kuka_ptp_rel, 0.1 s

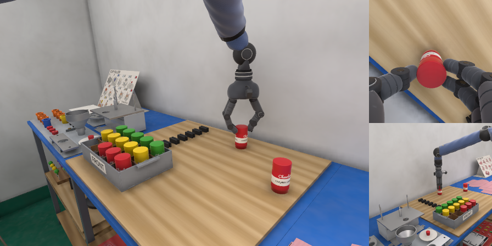R joints 108 10 -127 67 -66 29 2, 963 -70 96, 0 0 -100, -82 57 0, 36, tips 0 -30 176, 15 29 178, -15 29 177. Torso joints 621. Base. Camera 373 -635 388, 49 81 -32, 85 -53 -5

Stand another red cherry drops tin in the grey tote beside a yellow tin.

PTP_REL {A1 0.19, A2 0.18, A3 0.21, A4 0.58, A5 -0.10, A6 -0.18, A7 0.30}
GRIP(21.4)
